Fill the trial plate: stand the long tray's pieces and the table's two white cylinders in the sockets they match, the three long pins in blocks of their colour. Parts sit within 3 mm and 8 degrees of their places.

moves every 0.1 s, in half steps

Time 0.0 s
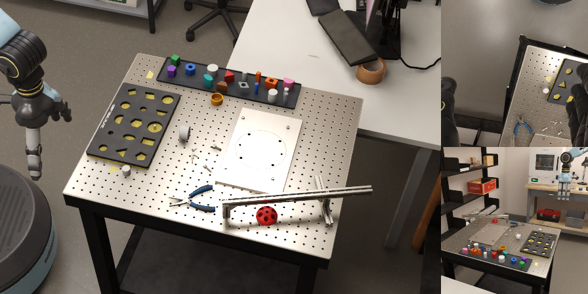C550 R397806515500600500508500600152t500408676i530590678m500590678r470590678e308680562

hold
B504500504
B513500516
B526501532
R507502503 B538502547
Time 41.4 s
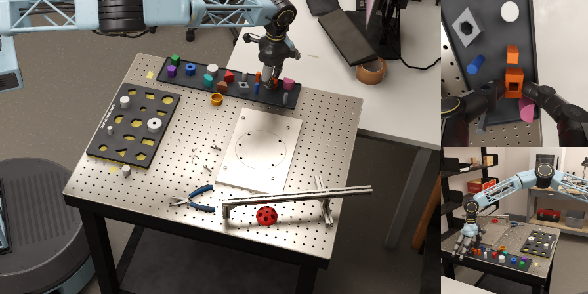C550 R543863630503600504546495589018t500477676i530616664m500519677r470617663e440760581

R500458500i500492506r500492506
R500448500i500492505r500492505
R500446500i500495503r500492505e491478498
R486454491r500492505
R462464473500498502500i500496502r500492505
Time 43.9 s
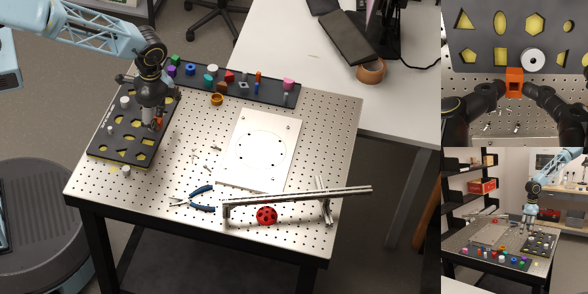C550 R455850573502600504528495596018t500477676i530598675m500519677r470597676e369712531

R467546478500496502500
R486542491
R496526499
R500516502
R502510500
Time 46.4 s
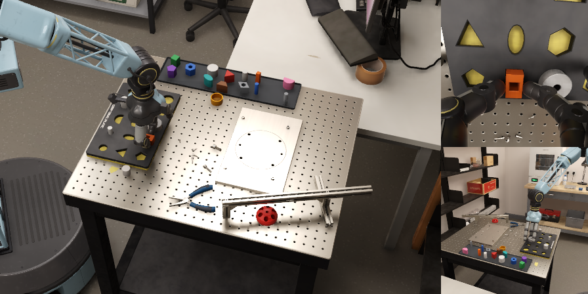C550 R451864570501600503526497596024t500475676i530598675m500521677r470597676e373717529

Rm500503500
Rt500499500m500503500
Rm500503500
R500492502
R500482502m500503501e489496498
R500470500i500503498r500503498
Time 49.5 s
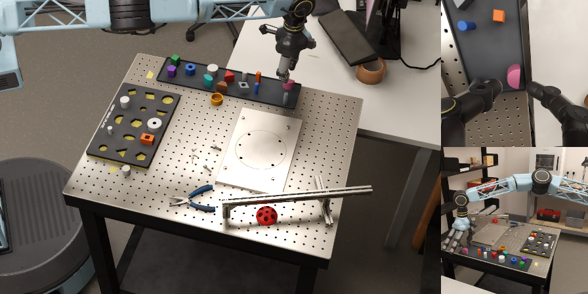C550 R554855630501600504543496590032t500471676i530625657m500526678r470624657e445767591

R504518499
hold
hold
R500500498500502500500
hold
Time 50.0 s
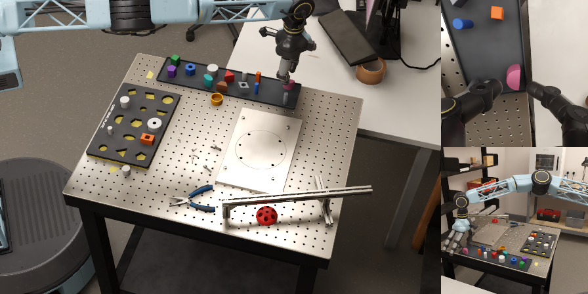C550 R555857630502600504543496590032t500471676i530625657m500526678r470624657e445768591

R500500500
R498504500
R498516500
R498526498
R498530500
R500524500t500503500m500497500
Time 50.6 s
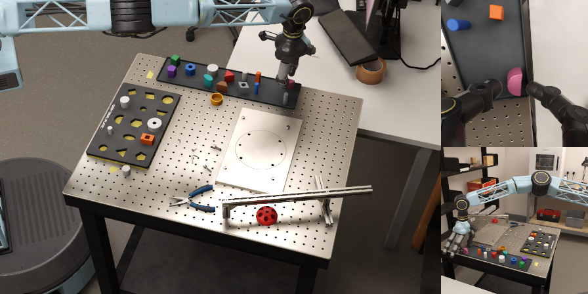C550 R554862630502600504543496590032t500471676i530625657m500526678r470624657e445770591

R500516500t500505500m500495500
R500510500m500495500
Rt500505500m500495500
Rt500505500m500495500
Rt500505500m500495500
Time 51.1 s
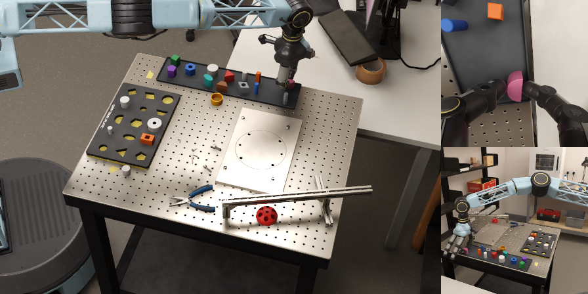C550 R554864630502600504543496590019t500477676i530625657m500520678r470624657e445771591

R500500500t500501500m500499500
Rt500502499i500499501m500495498r500499501
Rt500505498i500493506m500490496r500495505
R500498500t500507497m500487495r500493506
R500486500i500492506r500493506
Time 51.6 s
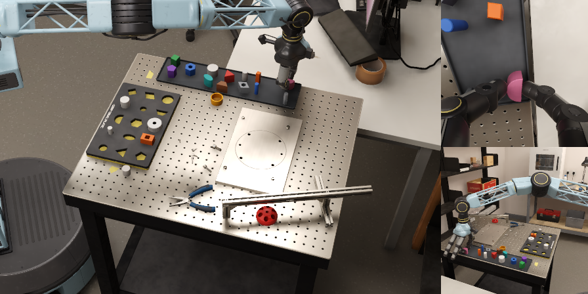C550 R554864630502600504543496590016t500479676i530620661m500518678r470621661e445771591

R500468500t500507498i500492506r500492506
R500444500i500492506r500492506
R496426501t500507498i500492505r500492506e491466496
R470436494500508500500i500492505r500492505e481446467
R439458482500520500500i500492505r500493505e465422438
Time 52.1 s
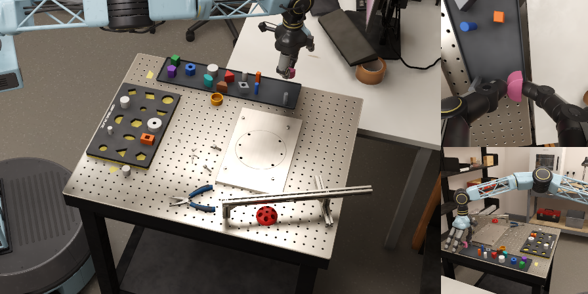C550 R553851630503600504545495589016t500479676i530608670m500518678r470609669e443763589

R412480469500528500500i500492505r500494503e452412418
R399492468500532502500i500492504r500496502
R393500469500532502500r500499500
R389500468500534502500i500496502r500496502e436416438
R384498465502534502500i500496501
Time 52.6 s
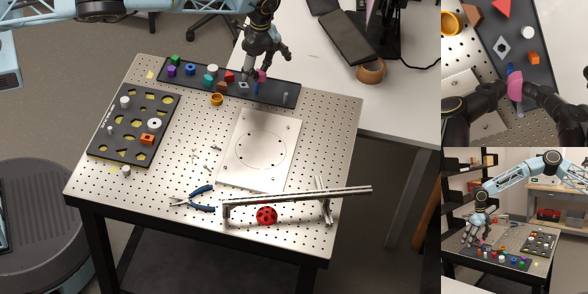C550 R528849623504600502567496574016t500479676i530598675m500518678r470603673e429740571

R384500465502534502500
R385500467503534504500r500497501e431424465
R385500469501536504500e433428471
R386498465501536504500r500497501e430430478
R386498465500536502500r500497501e430430486
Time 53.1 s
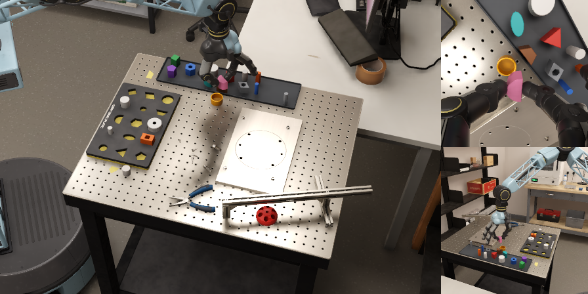C550 R499849614505600502586495551016t500479676i530594676m500518678r470597675e411720563

R387500467500534502500e427432493
R387500468500534502500e428432499
R387500467500534502500e427436503
R387498467500536502500e426438507
R387498467500534502500e427440513
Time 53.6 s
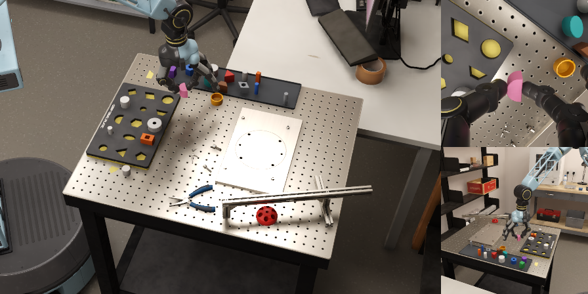C550 R471849606505600500597495522016t500479676i530594676m500518678r470595676e392702563

R387498467500534502500
R387500467500534502500
R387500467500534502500
R387498468502534502500e428454525
R389500468500534502500e430458525
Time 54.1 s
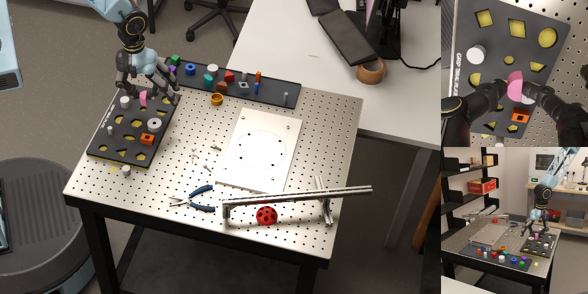C550 R442849598506600499600494493016t500479676i530594676m500518678r470595676e373688571

R402514471500532502500e452472522
R422530478500528502500e484488520
R454540487500518502500e516502509
R480542494e535512501
R496536499
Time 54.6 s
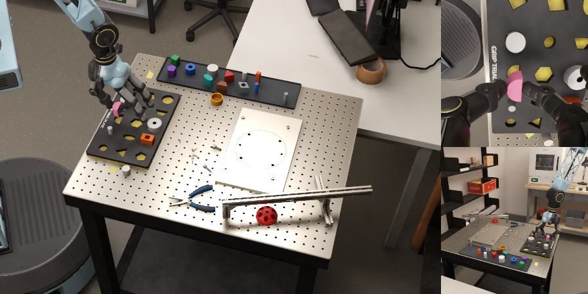C550 R425856593505600499596495473016t500479676i530594676m500518678r470595676e370685574

R500526500
R500512500
hold
hold
R502506500500502502500
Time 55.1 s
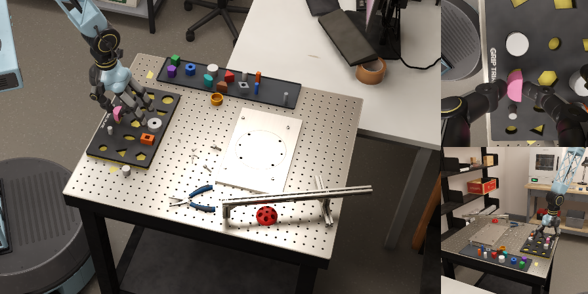C550 R425859593504600499596495473016t500479676i530594676m500518678r470595676e374687574

R504512497
R504514499
R502512500
R498512500
R500516500
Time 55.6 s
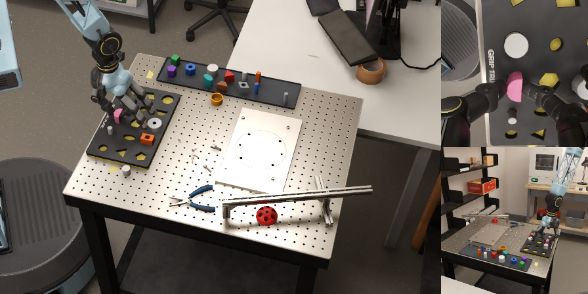C550 R426862593504600499596496472016t500479676i530594676m500518678r470595676e378689574

hold
R500504500498500500500
hold
hold
R500500500
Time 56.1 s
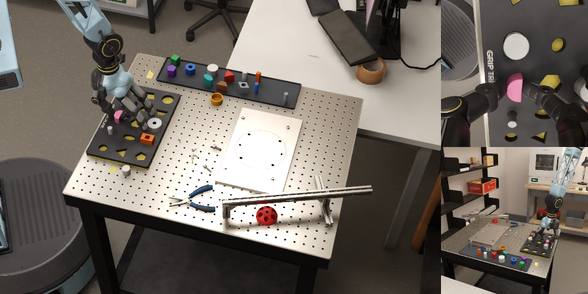C550 R426864593503600498596496472016t500479676i530594676m500518678r470595676e380689575

Rt500504499m500494498
Rt500500499m500499500
Rt500499500m500501500
Rt500499500
Rt500499500m500501500
Rt500499500i500502499m500502500r500502499
Rt500496500i500504498m500504500r500504498
hold
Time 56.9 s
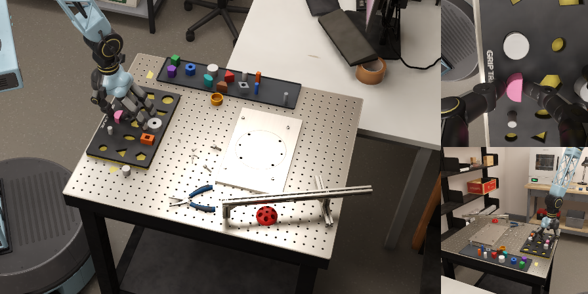C550 R426864592503600498596496472024t500475676i530596675m500522678r470597675e380689575

Rt500498500i500509496r500508496
Ri500511494r500512493
R500494500i500511494r500511494
R500486500
R500472500i500508495r500508495
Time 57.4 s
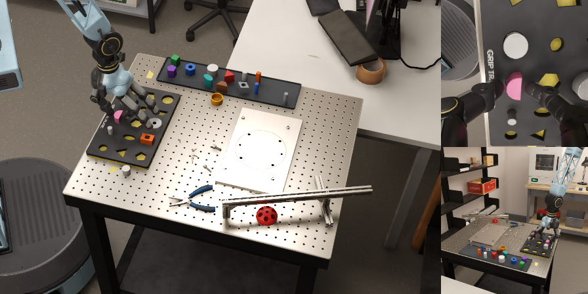C550 R426862593503600498596496472026t500474676i530609668m500524678r470610668e378689575

R498458500i500510494r500510493
R510452510502492500500t500496500i500512492m500504500r500511492e455484489
R529458529502476502500t500493500i500509493m500507500r500508493e476496485
R551474549500462502500t500493500m500507500r500505496e511510483
R565490566500454500500i500503497r500503497e540524487
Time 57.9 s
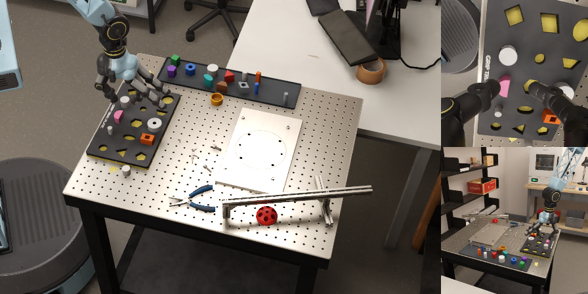C550 R433853599503600499599497490039t500468676i530622660m500530678r470624658e372686573

R571498575500452500500i500503497e556532486
R573500575500450500500
R573500575500450500500i500504496
R573502577502450500500r500503497
R573502575502450500500r500503497e567548488
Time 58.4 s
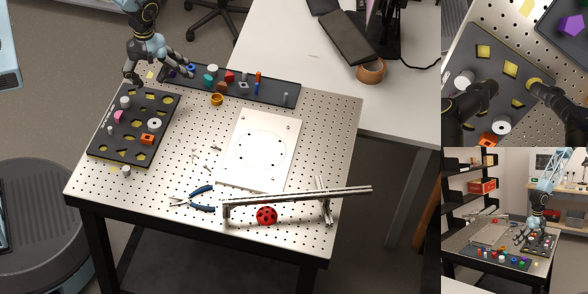C550 R451853618503600501594497534042t500467676i530622660m500531678r470619662e387695571

R573502575502450500500i500503497r500503497e567550490
R573500575500450498500r500503497e567552496
R573500577500450498500r500503497
R573502575502450498500r500503497
R573504575502452500500i500503497
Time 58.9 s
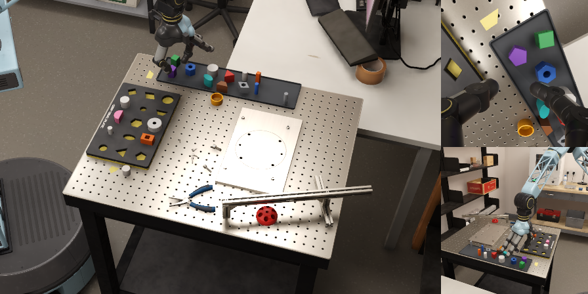C550 R469853637502600502570497571042t500467676i530621660m500531678r470616664e405709570

R563510565500456500500
R545520550500464498500r500506495e551550510
R526520527502478498500i500503497r500506495
R510512508
R502502502i500503497r500505496
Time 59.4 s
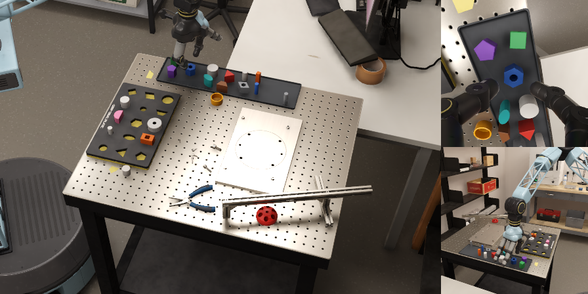C550 R478856646502600503553497585042t500467676i530619662m500531678r470618663e416720572

R498500500500500498500i500503497r500505496
Ri500506495r500505496
Rr500504496
R498512500i500505496
R498524498i500503497r500503497
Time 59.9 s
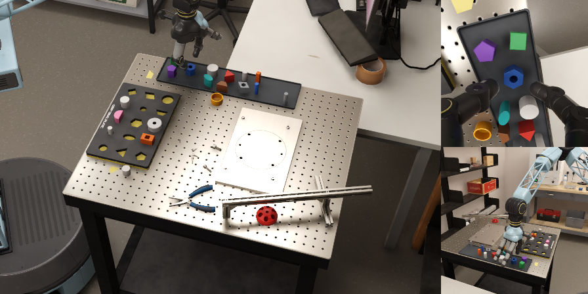C550 R477858646502600503553496585042t500467676i530623658m500531678r470621660e416720572

R498532498r500505496
R500530500t500502500m500498500r500503497
R500526500t500505500m500495500r500502498
R500520500m500495500
R500510500t500505500m500495500
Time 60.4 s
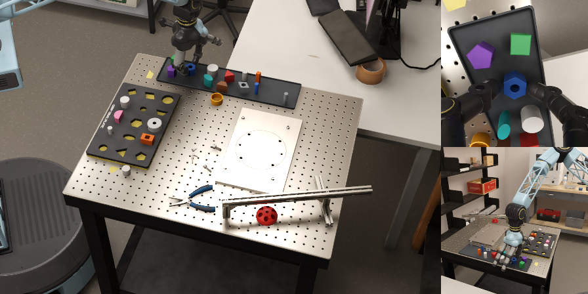C550 R478864646502600503553497585033t500471676i530625657m500527678r470625657e419723573

Rt500505500m500495500
Rt500505500m500495500
Rt500500501m500499500
Rt500502499i500499501m500495498r500499501
Rt500505498i500493506m500490497r500494505
Rt500508497m500488496r500493506
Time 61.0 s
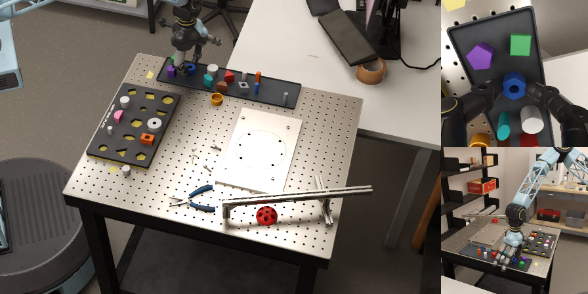C550 R478865646502600503553496585028t500473676i530623658m500524678r470623658e419723573

R500494500i500492506r500492506
R500482500t500508497i500492506m500488496r500492506
R500464500t500508498i500492506r500492506e484482493
R498446500i500492505r500492505e476474491
R491442488500498500500i500492505r500492505e466468483
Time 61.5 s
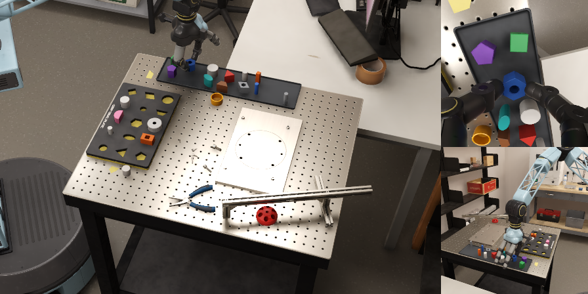C550 R477858646502600503553496585026t500474676i530610668m500523678r470610668e416720572

R476450464500494500500i500492505r500492505e455466469
R461468439500492500500i500492505r500492505e447468454
R449484421500488500500i500492504r500492505e441472445
R441496412500488502500e439476441
R438500411500486502500i500496502r500497501e437478442
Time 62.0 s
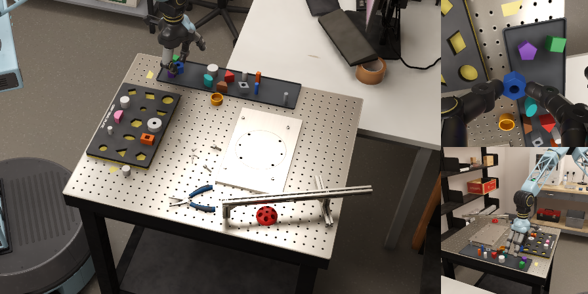C550 R468851631503600503546496589026t500474676i530598675m500523678r470599675e402712562

R440500408498488502500i500496501r500499500e435480444
R440500408498488502500e431482445
R440500410498488502500r500497501e430484447
R440500410500486500500e428484450
R440500410500486500500e426486450
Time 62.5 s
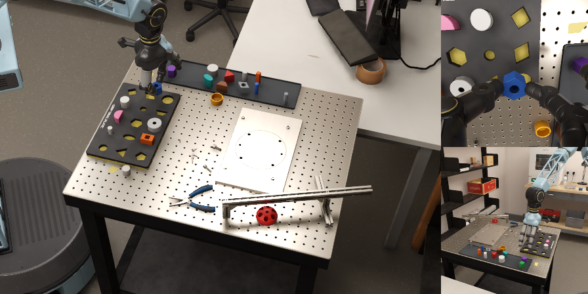C550 R454851610502600503537497593026t500474676i530594676m500523678r470596676e384707548

R440500408498488502500e425488452
R446506417498488502500
R455516430498490502500
R467528452500492500500
R485536477
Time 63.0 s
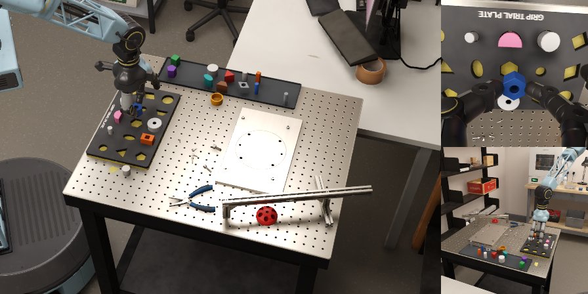C550 R440854589502600503526497596026t500474676i530594676m500523678r470595676e370705538

R495534495
R500526502
R500516500498500500500
Re507508496
hold
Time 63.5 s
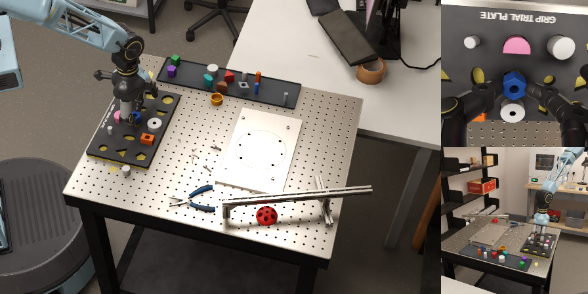C550 R439860588501600502526497597026t500474676i530594676m500523678r470595676e373708537

hold
hold
R500506502
R500510502
R500514502
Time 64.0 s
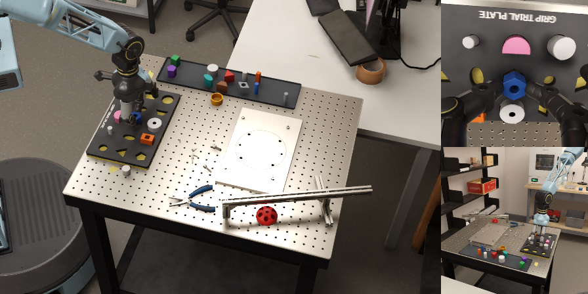C550 R439861588502600502526498597026t500474676i530594676m500523678r470595676e374709537

R500514500
R500514498
R500514500
hold
hold
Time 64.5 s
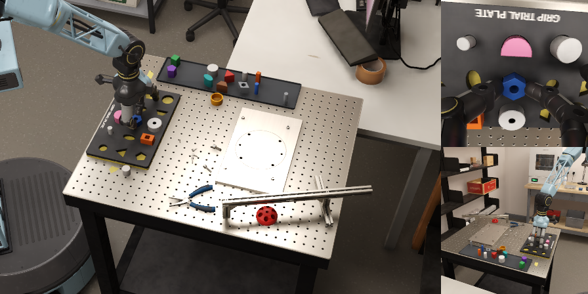C550 R440864588502600502526497597026t500474676i530594676m500523678r470595676e376711537

hold
hold
R500500500t500506498m500492498
Rt500502499m500497499
Rt500499500m500500499
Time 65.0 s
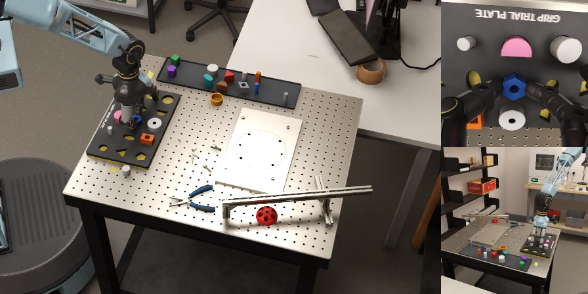C550 R439864588502600502526497597027t500474676i530594676m500524678r470595676e376710537

Rm500501500
Rt500499500
Rt500499500m500501500
Rt500497500i500504498m500503500r500504498
Rt500494500i500512494m500505500r500512494
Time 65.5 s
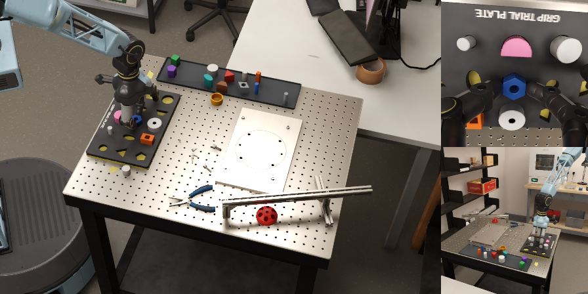C550 R440864588502600502526497597032t500471676i530595676m500526678r470595676e376710537

Rt500494500i500516491r500517491
Rt500497500i500520488r500516490
Rr500516489
R500492500i500509494r500513490
R500482500i500508494
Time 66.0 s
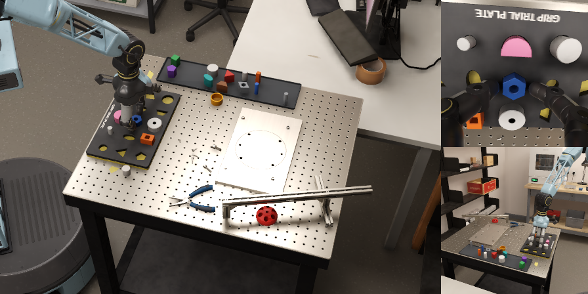C550 R440863588502600502526497597040t500467676i530618662m500530678r470621660e376710537

R500468500r500503497
R503460504502502500500t500499500i500505496m500502500r500504497
R521458520502512500500t500498500m500503500e490486512
R542464542500522500500r500503497e522490526
R562480563500528502500
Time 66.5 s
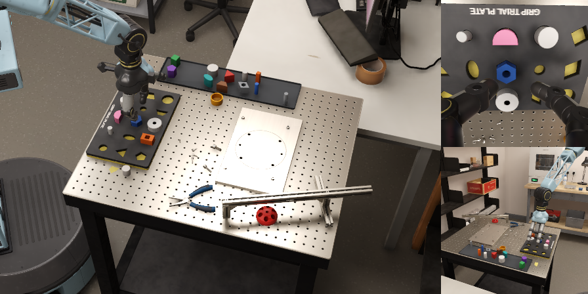C550 R443854592502600503533497594044t500465676i530625657m500533678r470624657e374706540

R575494574500532500500
R578500578500534500500
R578500580500534500500e579516555
R578500580500534500500e574522550
R578500578500532498500e571522555
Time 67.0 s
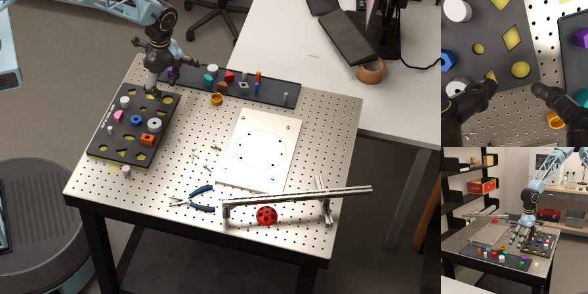C550 R463854611502600502559497581045t500465676i530625657m500533678r470625657e393709553

R578500578500532498500e568520559
R578498580500532498500e566520562
R580500577502534498500e564522562
R578500580502534498500e560526563
R578502578500534498500e559528565
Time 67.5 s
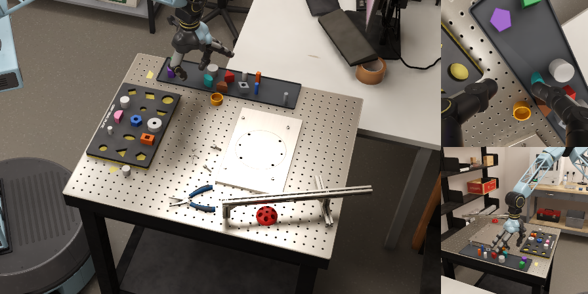C550 R482854631503600502580497560045t500465676i530625657m500533678r470625657e411716569

R573504577500532498500e557532566
R559514559500526498500
R539520539500518498500
R520516518502510498500
hold
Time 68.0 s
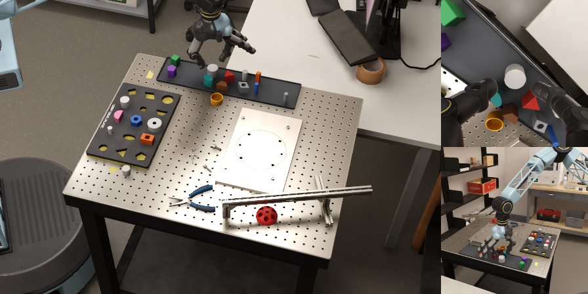C550 R495857645503600501591497542045t500465676i530625657m500533678r470625657e421723581

hold
hold
hold
R500512498
R498524498
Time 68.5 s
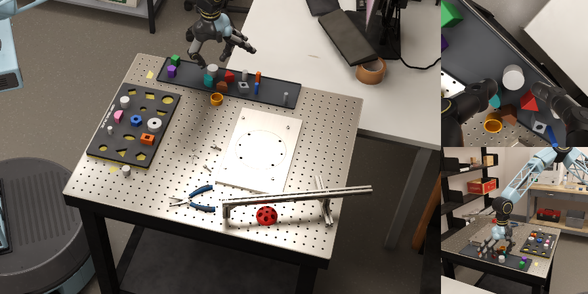C550 R495857644503600501591496542045t500465676i530625657m500533678r470625657e421723580

R498532500
R500528500t500502500m500498500
R500522500t500505500m500495500
R500516498t500505500m500495500
R500508500t500505500m500495500
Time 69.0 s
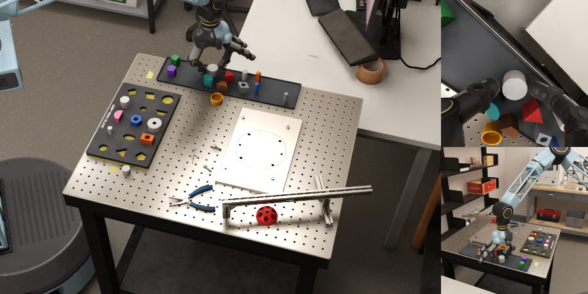C550 R495864644503600501591497542038t500468676i530625657m500529678r470625657e424726581

Rt500505500m500495500
Rt500505500m500495500
Rt500501500m500499500
Rt500503499i500498501m500495498r500498501
Rt500506498i500495504m500490497r500493506
Rt500508497i500493506m500487496r500493506
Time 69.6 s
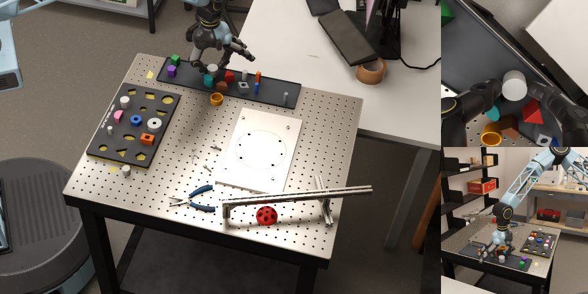C550 R495864644503600501591496542031t500472676i530622659m500526678r470622659e424726581

R500494500i500492506r500492506
R500482500i500492506r500492506
R500466500t500508498i500492506r500492506e487484495
R500448500i500492505r500492505e480478492
R487446488500498500500i500492505r500492505e470468484
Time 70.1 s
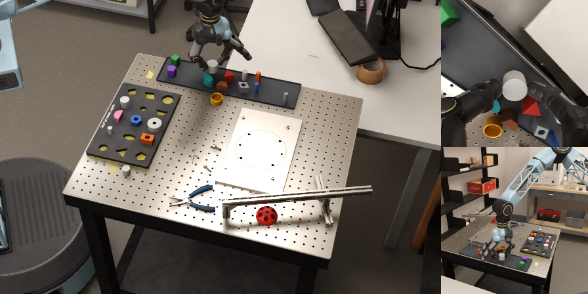C550 R495858644503600501591496542030t500473676i530610668m500526678r470610668e422723580

R467456468500494500500i500492505r500492505e460462474
R444476446500492500500i500492505r500492505e451460461
R429490433500490500500i500492504r500492504e445460452
R422496429500490502500i500493503e443462451
R419498425498490502500i500495502r500496502e441464451
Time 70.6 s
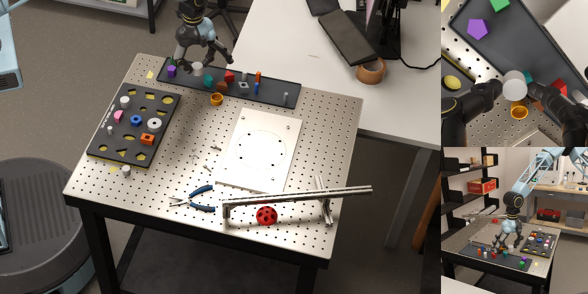C550 R482852632504600501587496548030t500473676i530598675m500526678r470598675e409712571

R419500425498490502500i500497502r500497501
R419502427500488502500
R429514433500490502500
R444532448500492502500
R467538468500494502500e497510478
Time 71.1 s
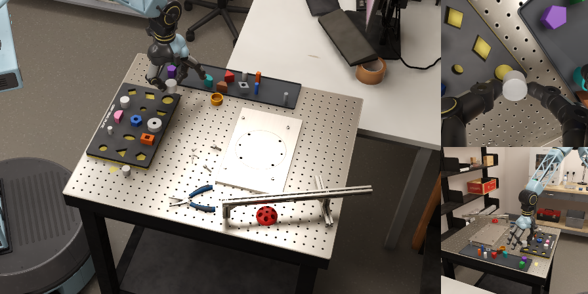C550 R463855615504600502583496556030t500473676i530595677m500526678r470595676e395705562

R485532487e509516486
R495516497
hold
hold
hold
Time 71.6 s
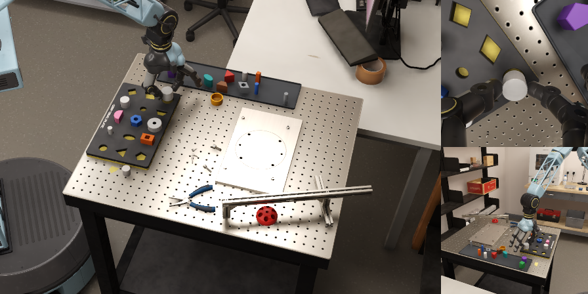C550 R461859613503600502582497557030t500473676i530595677m500526678r470595676e397707560

R502506498
R502512498
R500514498
R500514500
R500514500
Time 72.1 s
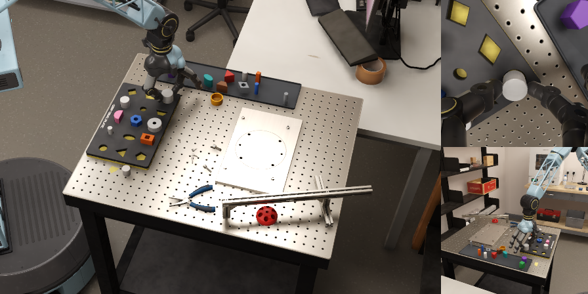C550 R461862613503600502582497557030t500473676i530595677m500526678r470595676e398709560

R500514500
R500508500
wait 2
Rt500504499m500494498
R500500500t500501500m500499500
Rt500499500m500501500
